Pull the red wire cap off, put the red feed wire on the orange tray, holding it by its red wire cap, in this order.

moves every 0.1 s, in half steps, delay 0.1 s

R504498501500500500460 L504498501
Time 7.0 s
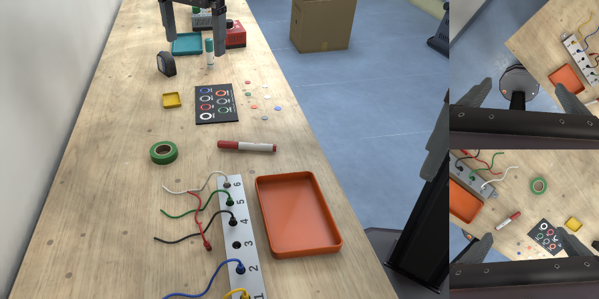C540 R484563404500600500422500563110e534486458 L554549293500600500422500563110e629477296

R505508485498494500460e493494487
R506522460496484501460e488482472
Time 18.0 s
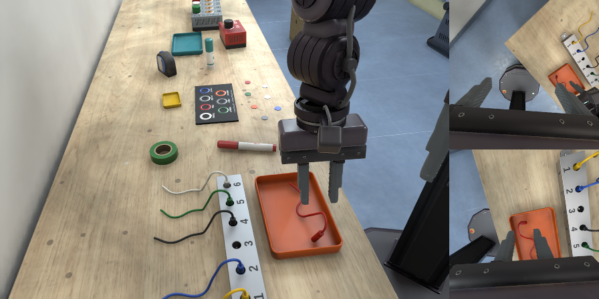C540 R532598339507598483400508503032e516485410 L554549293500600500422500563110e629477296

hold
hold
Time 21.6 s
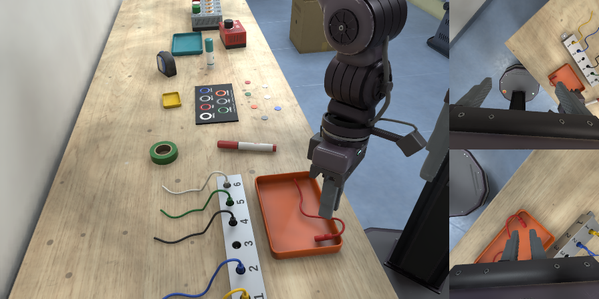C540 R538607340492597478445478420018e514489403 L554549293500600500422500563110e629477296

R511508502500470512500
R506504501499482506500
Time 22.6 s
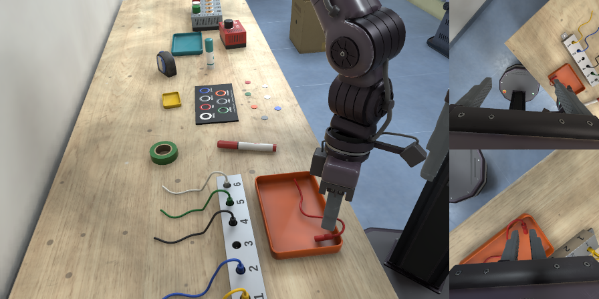C540 R539615339490597477461474412018e514492397 L554549293500600500422500563110e629477296

R498530492e492532489
R501520496e496524489
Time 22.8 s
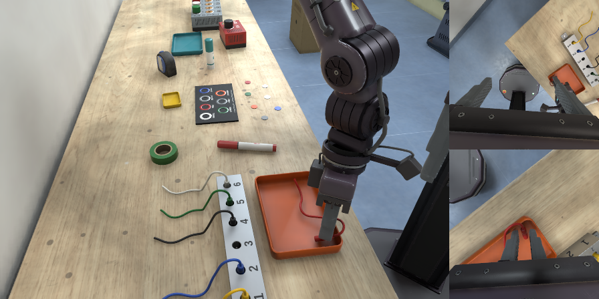C540 R538619338490597477461475412018e513496395 L554549293500600500422500562110e629477296

R502512498e498512490
R502506500e502504489
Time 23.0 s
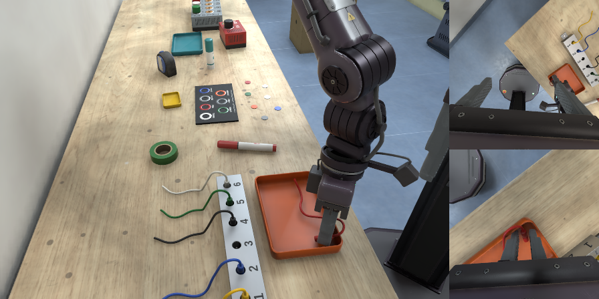C540 R538621338490597477461474412018e513498394 L554549293500600500422500563110e629477296

R502502500e501502496
hold
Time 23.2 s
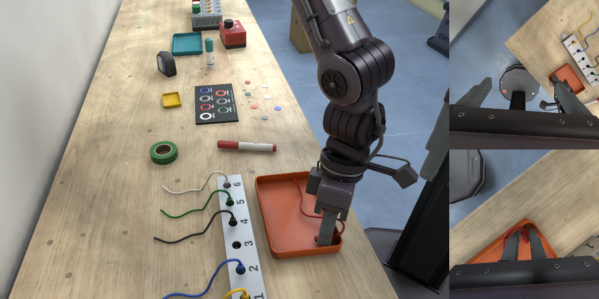C540 R538622338490597476461474412018e513499393 L554549293500600500422500563110e629477296

R502498500500500500482
hold
hold
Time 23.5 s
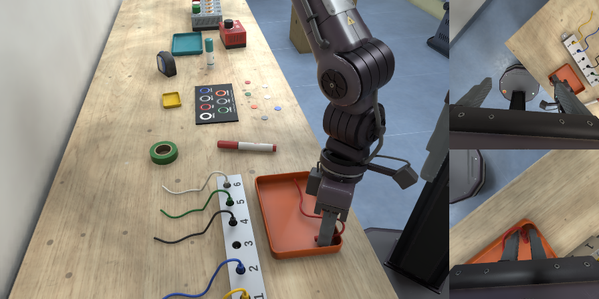C540 R538622337490597476461474412018e513499393 L554549293500600500422500563110e629477296

hold
hold
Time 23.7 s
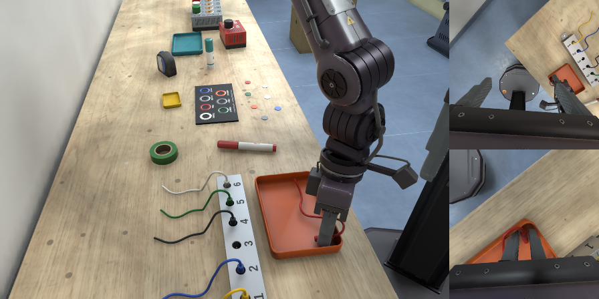C540 R538622337490597476461474412010e513499393 L554549293500600500422500563110e629477296

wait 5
R504500501
hold
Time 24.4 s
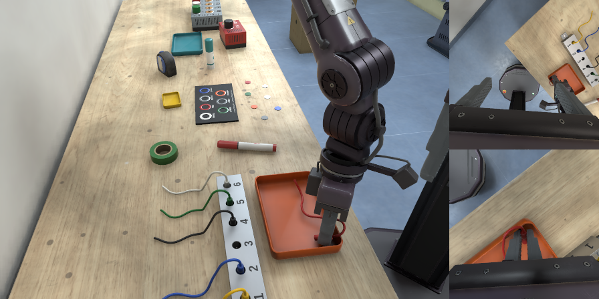C540 R538622337490597476461474412009e513499393 L554549293500600500422500563110e629477296

hold
R498494502500500502500
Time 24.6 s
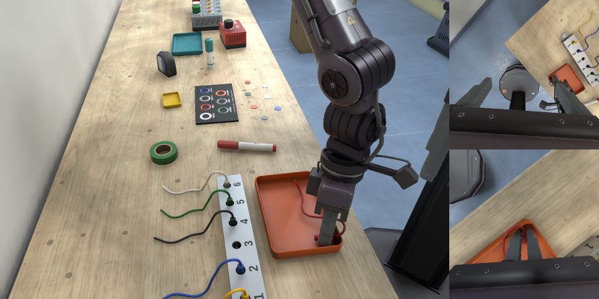C540 R538622337490597476461474412009e513499393 L554549293500600500422500563110e629477296

R490488502499500504500
R478486500498500509500
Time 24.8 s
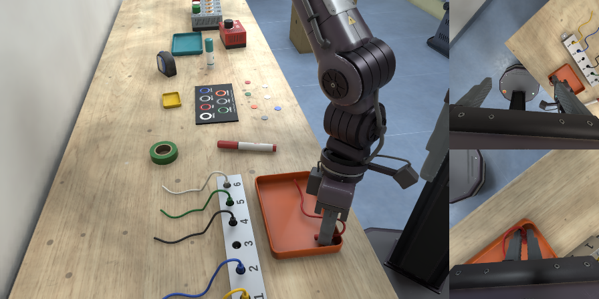C540 R538622338489597477461474411009e513499393 L554549293500600500422500563110e629477296

R471490500498500511500
R471498498500500510500
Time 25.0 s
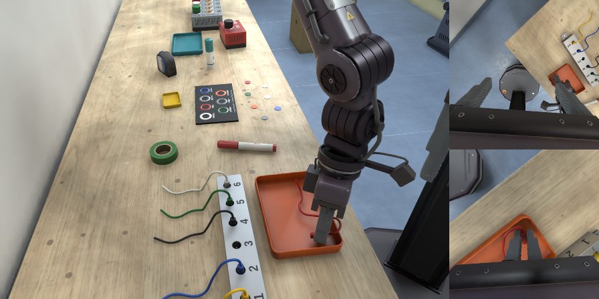C540 R535620338486596476462472412009e513497394 L554549293500600500422500563110e629477296

R475504499500500510500e496514499
R484506499
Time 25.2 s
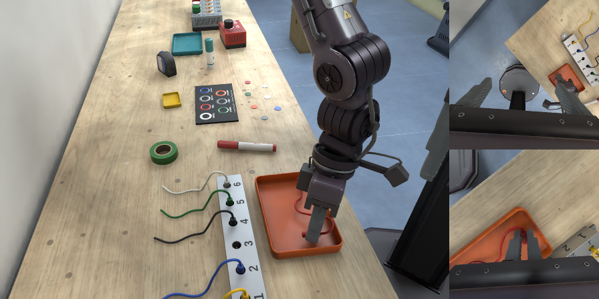C540 R532620337483595475463471412009e513497394 L554549293500600500422500563110e629477296

R492506502499500504500
hold
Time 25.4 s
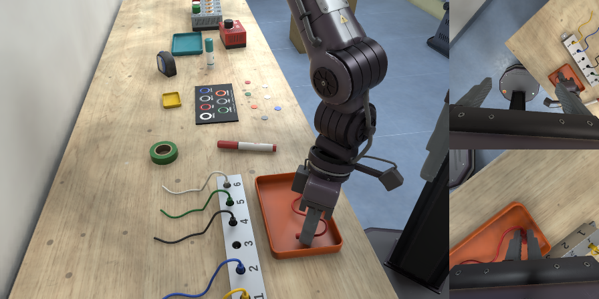C540 R529621337481595475464470412009e512499395 L554549293500600500422500563110e629477296

R504500501
hold
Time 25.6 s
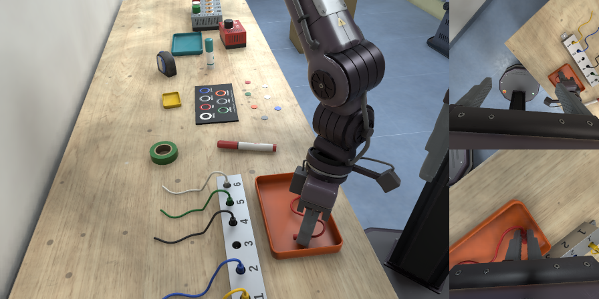C540 R529622337479595475464469412009e512499394 L554549293500600500422500563110e629477296

hold
R502498500500500500510
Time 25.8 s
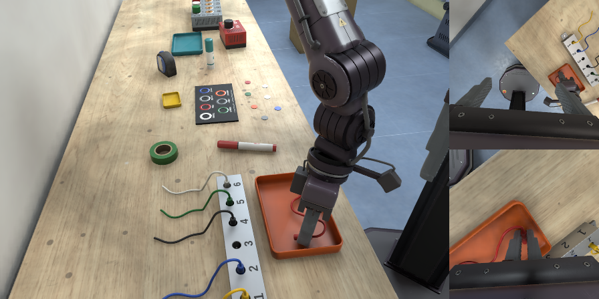C540 R529622337479595475464469412009e512499394 L554549293500600500422500563110e629477296

hold
hold
hold
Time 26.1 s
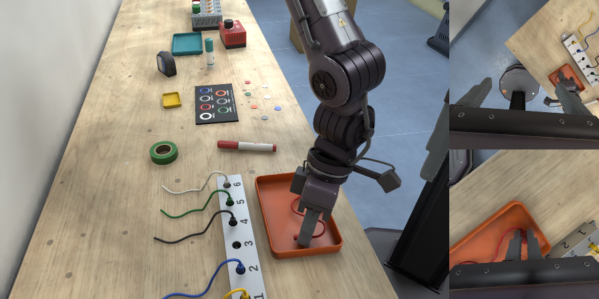C540 R529622337480595475464469412010e512499394 L554549293500600500422500563110e629477296

R502496502
R505478503
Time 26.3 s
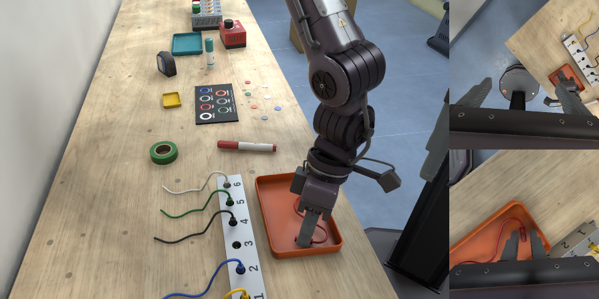C540 R529622337480595475464469412019e512499394 L554549293500600500422500563110e629477296

R507454507
R510434508
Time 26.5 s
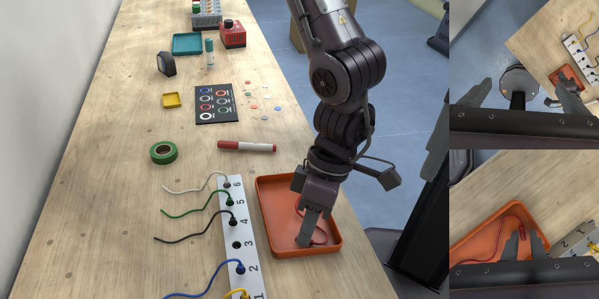C540 R529620338479595475464469412019e512498395 L554549293500600500422500563110e629477296

R510422510
R510424510
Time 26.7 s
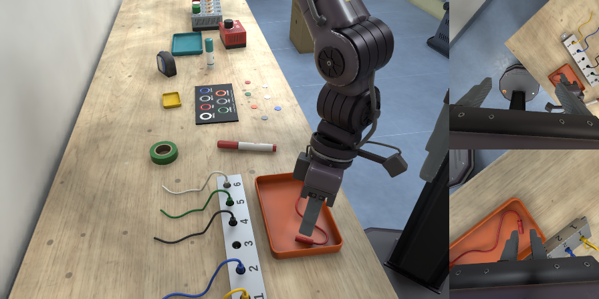C540 R530613338480595475464469412019e513494399 L554549293500600500422500563110e629477296

R510438508
R505466505
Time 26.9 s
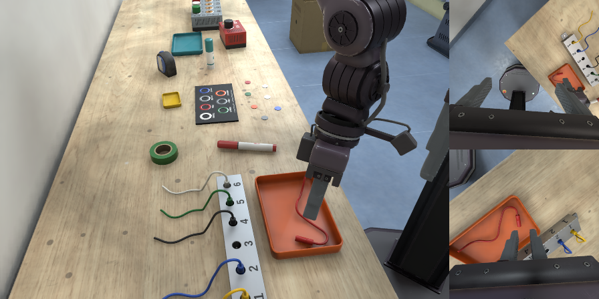C540 R531604340480595475464469412019e514489404 L554549293500600500422500563110e629477296

R502490502
R502498500
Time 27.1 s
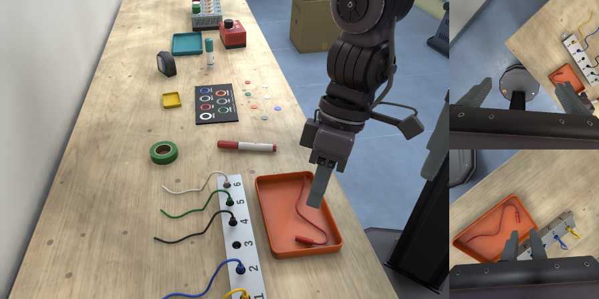C540 R531600340480595475464469412019e515486407 L554549294500600500422500563110e629477296

hold
hold
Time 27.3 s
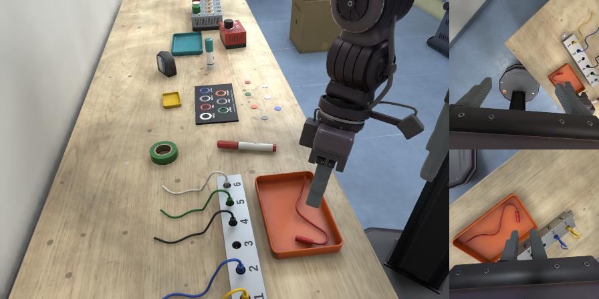C540 R531600340480595475464469412019e515486407 L554549293500600500422500563110e629477296

hold
hold
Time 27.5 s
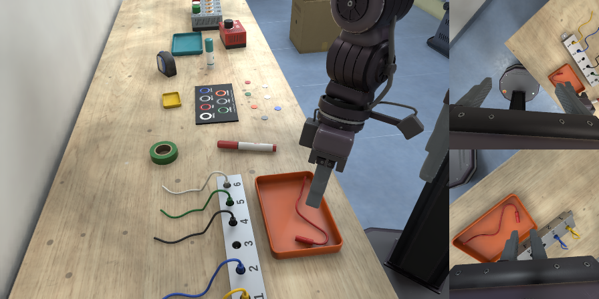C540 R531600340480595475464469412019e515486407 L554549293500600500422500563110e629477296

hold
hold
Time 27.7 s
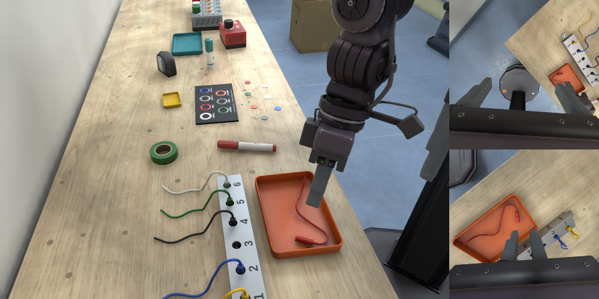C540 R531600340480595475464469412019e515486407 L554549293500600500422500563110e629477296

hold
hold
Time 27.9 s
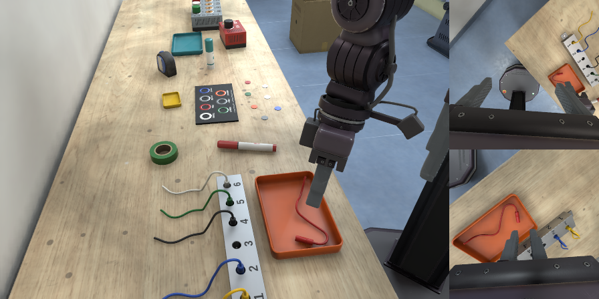C540 R531600340480595475464469412019e515486407 L554549293500600500422500563110e629477296

hold
hold
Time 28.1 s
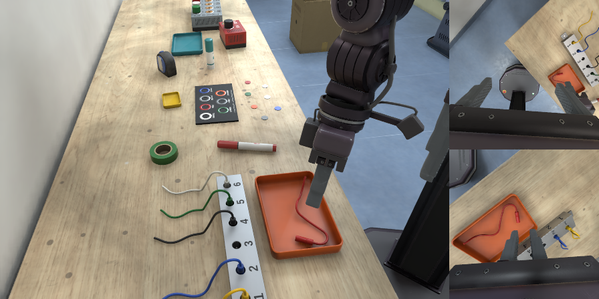C540 R531600340480595475464469412019e515486407 L554549293500600500422500563110e629477296

hold
hold
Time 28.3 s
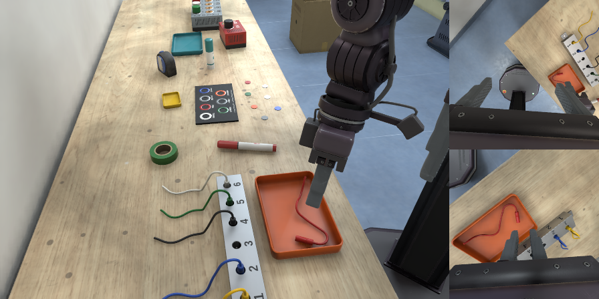C540 R531600340480595475464469412019e515486407 L554549293500600500422500563110e629477296

done
